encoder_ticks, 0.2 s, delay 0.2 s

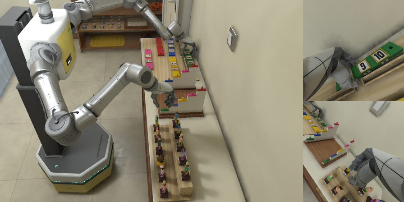R joints 44 72 -25 117 76 -75 23, 631 -338 236, 0 0 -100, 90 44 0, 28, tips 15 29 134, 25 72 135, 6 73 135, -11 73 131. L joints 84 55 -117 74 62 -26 74, 817 393 24, 1 0 -100, -99 -14 -1, 45, tips 14 -20 134, 25 -79 136, 6 -83 135, -11 -78 131. Torso joints 670. Base. Camera 605 -1189 1045, -2 73 -68, 100 4 1
2551,2872,1765,3385,2908,1197,2312,28,15,29,134,25,72,135,6,73,135,-11,73,131,3000,2679,718,2889,2756,1752,2894,45,14,-20,134,25,-79,136,6,-83,135,-11,-78,131,670,0,0,2048

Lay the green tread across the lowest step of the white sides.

2552,2871,1764,3384,2908,1196,2312,28,15,29,134,25,73,135,7,73,135,-11,74,131,2998,2678,717,2888,2754,1753,2894,27,14,-30,133,24,-73,134,6,-79,135,-11,-76,131,670,0,0,2048
